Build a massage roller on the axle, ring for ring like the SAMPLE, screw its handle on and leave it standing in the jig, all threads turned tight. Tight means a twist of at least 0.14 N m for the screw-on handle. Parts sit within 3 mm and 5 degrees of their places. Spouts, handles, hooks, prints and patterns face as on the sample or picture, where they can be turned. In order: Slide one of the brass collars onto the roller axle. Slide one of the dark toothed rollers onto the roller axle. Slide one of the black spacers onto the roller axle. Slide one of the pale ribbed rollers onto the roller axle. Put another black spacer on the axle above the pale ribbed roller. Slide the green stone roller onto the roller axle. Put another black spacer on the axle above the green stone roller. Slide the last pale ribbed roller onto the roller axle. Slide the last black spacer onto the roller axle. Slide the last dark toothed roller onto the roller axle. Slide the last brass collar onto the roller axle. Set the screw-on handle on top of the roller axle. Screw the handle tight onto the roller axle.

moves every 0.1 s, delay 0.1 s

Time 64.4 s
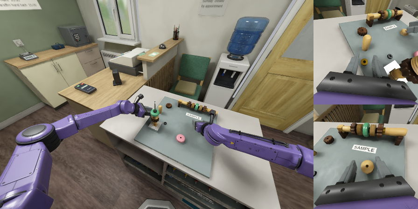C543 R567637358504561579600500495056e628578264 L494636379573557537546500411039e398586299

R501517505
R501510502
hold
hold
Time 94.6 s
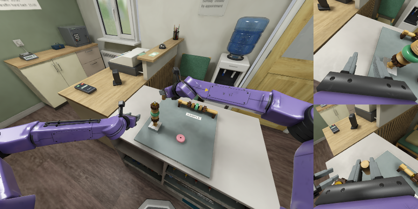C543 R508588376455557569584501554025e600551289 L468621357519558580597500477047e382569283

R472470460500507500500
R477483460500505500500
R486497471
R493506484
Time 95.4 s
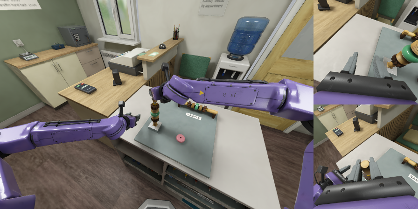C543 R496578358461557572588501547025e595540286 L468621357519558580597500477047e382569283

hold
R500501500
R500504501
R500506500
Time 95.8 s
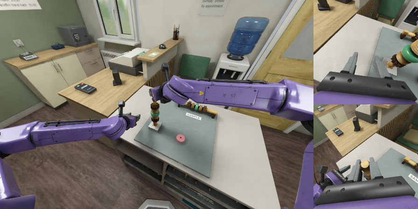C543 R496578358461557572588501547025e595540286 L468621357519558580597500477047e382569283

R500508500
R500507500
R500506500
hold
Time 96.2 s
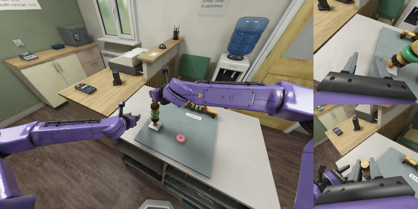C543 R496581358461557572588501547025e595541287 L468621357519558580597500477047e382569283

hold
hold
hold
R500500500500500500518
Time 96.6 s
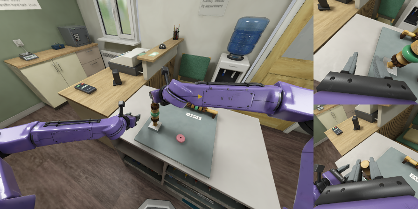C543 R496582358462557572588500547025e595541287 L468621357519558580597500477047e382569283

hold
hold
hold
R501501500496501498500
R501502499490501495500
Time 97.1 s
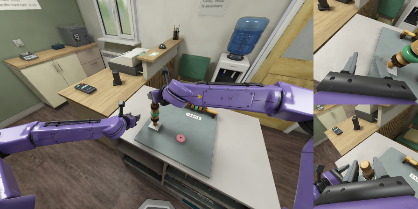C543 R496582358462558572588500547043e595541287 L468621357519558580597500477047e382569283

R501502499484500492500
R500502498481500490500
R500502497480500489500
R501502497480500489500
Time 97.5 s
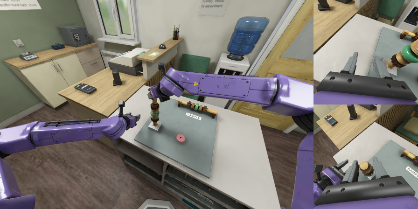C543 R497582358468573561589500546043e590539288 L468621357519558580597500477047e382569283

R502502496480500490500
R502501496480500490500
R502501496480500490500
R501500497480500489500
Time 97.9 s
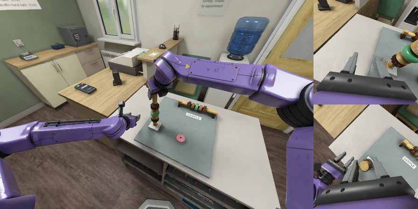C543 R497583357479589541589500546043e582537290 L468621357519558580597500477047e382569283

R501500497480500489500
R501500497480500490500
R502500496480500490500
R502499496480500490500
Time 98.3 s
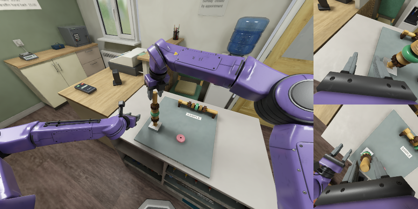C543 R498583356491598518589500546043e569536292 L468621357519558580597500477047e382569283

R502498496484488491500
R500499497491468494500
R500499499497450497500
R501500500499441499500
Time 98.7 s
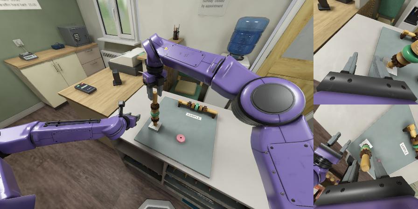C543 R498583354499600500577501564043e556538293 L468621357519558580597500477047e382569283

R501500500500438500500
R500500500500437500500
R500500500500437500500
R500500500500437500500
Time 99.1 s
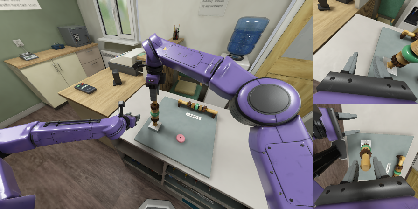C543 R498583354500600500514500599043e555538294 L468621357519558580597500477047e382569283

R500500500500438500500
R501500500500438501500
R500500500500437501500
R500500500500437500500
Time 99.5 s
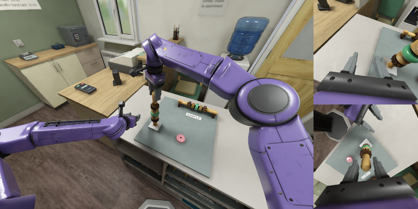C543 R498583354500600499442500582043e555539294 L468621357519558580597500477047e382569283

R500500500500437500500
R500499499500438500500
R500500500500449500500
R500500500500469500500
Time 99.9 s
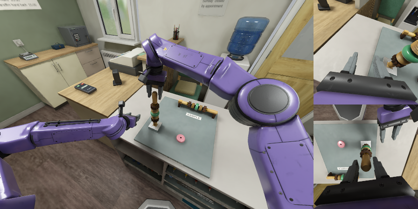C543 R498583354500600499402500521043e555539294 L468621357519558580597500477047e382569283

hold
hold
hold
hold
R501499499500500500460
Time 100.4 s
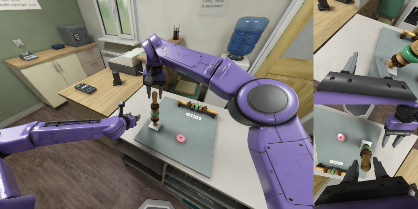C543 R498583354500600499400500502043e555539294 L468621357519558580597500477047e382569283

R501499500500500500460
R500500500500500500469
R500500500
R500500500500512500500
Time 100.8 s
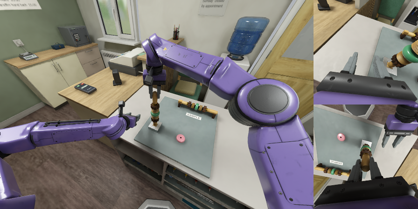C543 R498583354500600499400500502025e555539294 L468621357519558580597500477047e382569283

R500500500500534500500
R500500500500555500500
R500500500501566500500
R500500500501569500500e501496498
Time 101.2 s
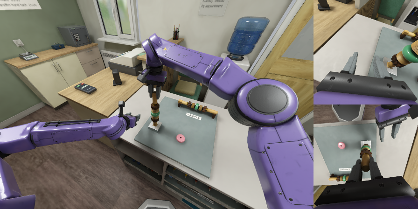C543 R498583354500600499410500543025e555539294 L468621357519558580597500477047e382569283

R501500500500569500500
R501500500500569500500
R501500500500569499500
R500500500500570499500
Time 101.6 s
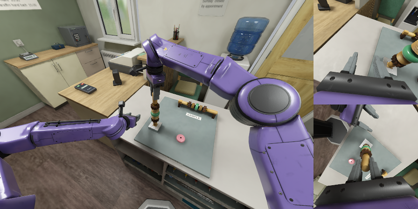C543 R498583354499600499471500596025e555539294 L468621357519558580597500477047e382569283

R500500500500570499500
R501500499500570499500
R501500499500569499500
R501500499500569499500
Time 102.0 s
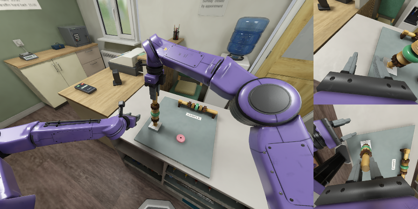C543 R498583354499600500552501585025e555539294 L468621357519558580597500477047e382569283

R501500500500569499500
R501500500499570499500
R501500500499570499500
R501500499499570499500
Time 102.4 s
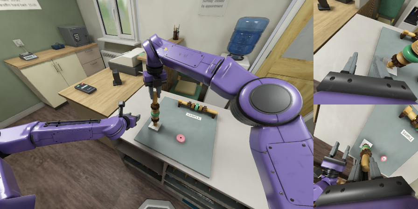C543 R498583355499600500598501519025e556538294 L468621357519558580597500477047e382569283

R500500499499569499500e497497497
R500500499499569500500
R500500499499569500500
R500500499499570500500
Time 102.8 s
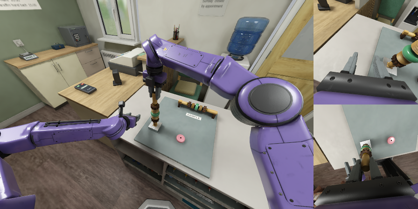C543 R498584355500600500580501440025e555538293 L468621357519558580597500477047e382569283

R500500499499570500500
R500500499499570500500
R500500499499569500500
R500500499499569500500
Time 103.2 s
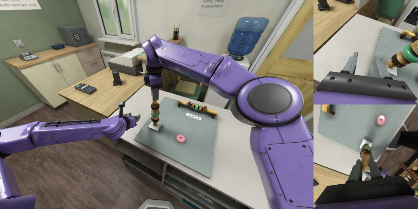C543 R498584355500600500509500400025e554538293 L468621357519558580597500477047e382569283

R500500499499569501500
R500500499500570501500
R500500499500570501500
R500500500500557501500
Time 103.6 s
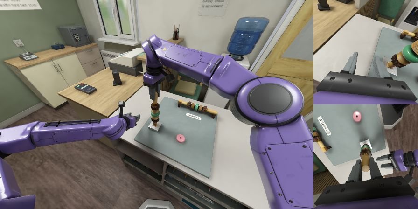C543 R498584354500600500432500426025e554537293 L468621357519558580597500477047e382569283

R500500500500535501500
hold
hold
hold
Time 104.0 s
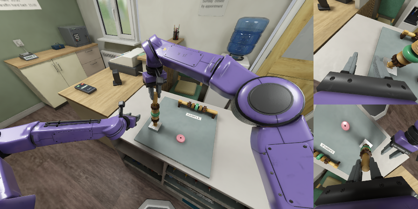C543 R498584354500600500409500460025e554537293 L468621357519558580597500477047e382569283

hold
R500500500500477501512
R500500500500454501500
R500500500500436500500e498500499
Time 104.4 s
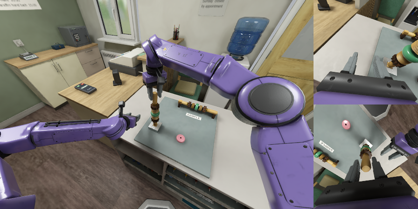C543 R498584354500600500415500448037e555537293 L468621357519558580597500477047e382569283

R500499500500432500500
R500499500500431500500
R500499500500431500500
R500500500500431500500
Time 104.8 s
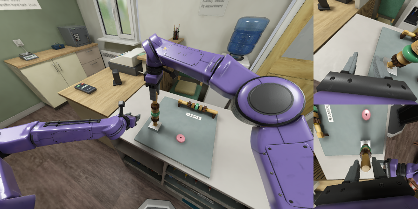C543 R498583354500600500479500402037e554537293 L468621357519558580597500477047e382569283

R500500500500431500500
R500500500500430500500
R500500500500430500500
R500500500500431500500
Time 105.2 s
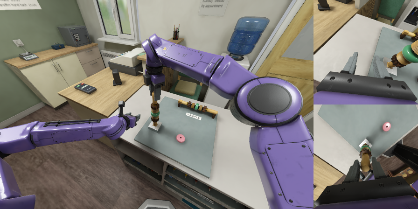C543 R498583354500600500558500419037e554538293 L468621357519558580597500477047e382569283

R500500500500431501500
R500500500500431501500
R501500500500431501500
R500500500500431500500
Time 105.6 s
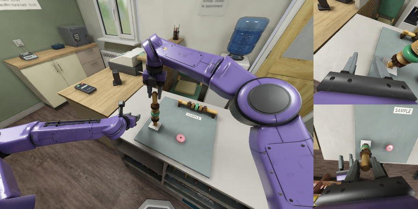C543 R498583354500600499599500489037e555538293 L468621357519558580597500477047e382569283

R500500500501430500500
R500500499501430500500
R500500499500430500500
R500500500500431500500
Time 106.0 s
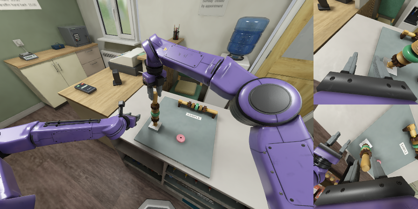C543 R498583354500600500575500566037e555538294 L468621357519558580597500477047e382569283

R500500500500431500500
R500500500500431500500
R500500500500431500500
R500499500500431500500
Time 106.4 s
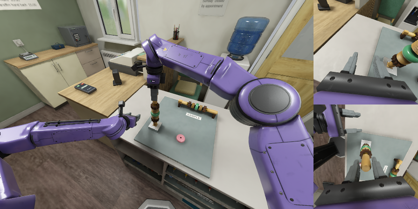C543 R498583354500600500502500600037e555539294 L468621357519558580597500477047e382569283

R500499500500431500500
R500500500500430500500
R501500500500430500500
R501500500500431500500
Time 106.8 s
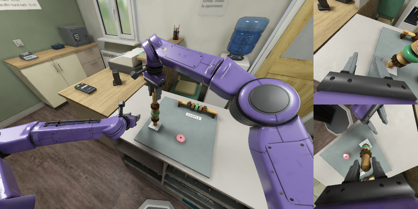C543 R498583354500600500427500568037e555539294 L468621357519558580597500477047e382569283

R500500500500435500500
R500500500499454500500
R500500500499476500500
R500500500500492500500
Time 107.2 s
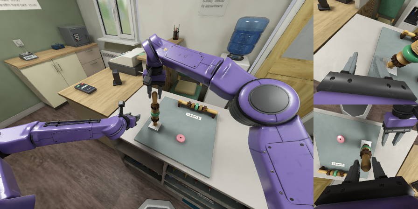C543 R498583355500600500400500506037e555539294 L468621357519558580597500477047e382569283

hold
hold
R501500499500500500463
hold
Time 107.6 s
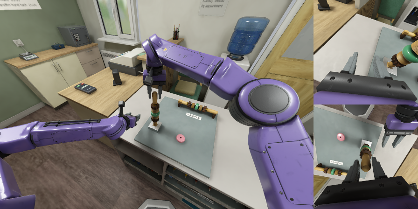C543 R498583355500600500400500503037e555539294 L468621357519558580597500477047e382569283

R500500500
hold
R500500500500504500500
R500500500500524500500
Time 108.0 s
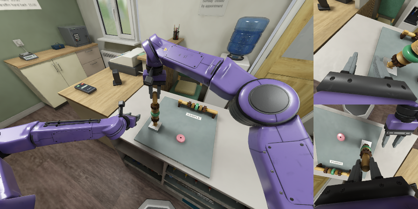C543 R498583354500600500400500503025e556539294 L468621357519558580597500477047e382569283

R500500500500546500500e499497498
R500500500500562500500
R500500500500567500500
R500500500500569500500
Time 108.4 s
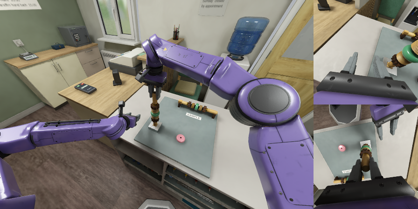C543 R498583355500600500415500553025e555539294 L468621357519558580597500477047e382569283

R500500500500569500500
R501500500500570500500
R501500499500570500500
R501500499500570500500
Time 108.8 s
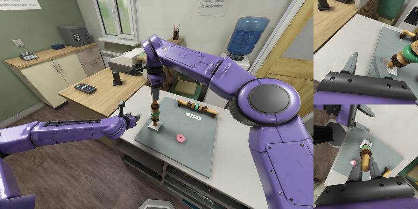C543 R498583355500600500482500598025e555539294 L468621357519558580597500477047e382569283

R500500500500569500500
R500500500500569500500
R500500500499569500500
R500500500500570500500
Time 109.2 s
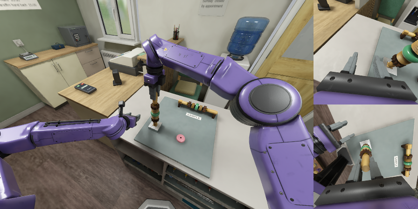C543 R498583354499600500561500579025e555539294 L468621357519558580597500477047e382569283

R500500500500570500500
R500500499500570500500e498496498
R501500499499569500500
R500500499499569500500
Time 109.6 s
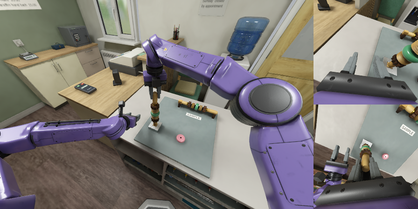C543 R498583354500600500600500507025e555538294 L468621357519558580597500477047e382569283

R500500500499569500500
R500500499499570500500
R500500499499570500500
R500500499500570500500
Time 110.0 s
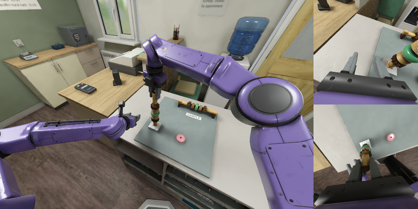C543 R498584355500600500573500431025e555538293 L468621357519558580597500477047e382569283

R500500499499569500500
R500500499499569500500
R500500500499569500500
R500500500500570500500
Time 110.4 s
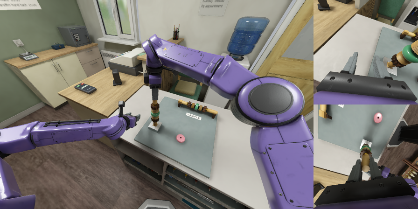C543 R498584354500600500498500400025e555537293 L468621357519558580597500477047e382569283

R500500499500570500500
R500500499500570500500
R500500500500566500500
R500500500500546500500
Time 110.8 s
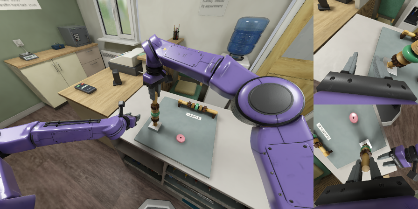C543 R498584354500600500424500435025e554537293 L468621357519558580597500477047e382569283

R500500500500524500500
hold
hold
hold
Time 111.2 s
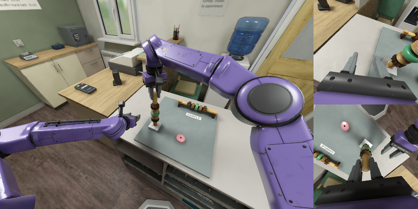C543 R498584354500600500408500461025e554537293 L468621357519558580597500477047e382569283

R501500500500477500512
R501500500500453500500
R500500500500436500500
R500500500500432500500
